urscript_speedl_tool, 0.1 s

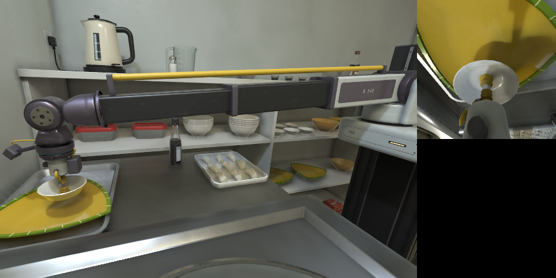R -336 276 425, 0 100 0, -33 0 95, 0. Camera 330, 1 28 96, 100 -4 0

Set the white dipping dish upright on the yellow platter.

speedl(in_tool([0.048, 0.002, 0.122, 0.00, 0.00, 0.00]), a=5)
rq_move(255)
